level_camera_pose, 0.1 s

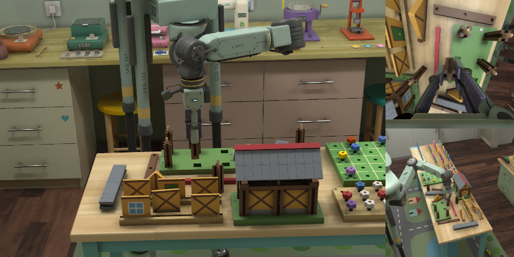R -18 701 1510, 0 100 -1, -8 1 100, 21. Base. Camera 831, -1 41 91, 100 3 0
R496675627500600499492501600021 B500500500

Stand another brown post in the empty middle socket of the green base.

R495678633499600500499500600009
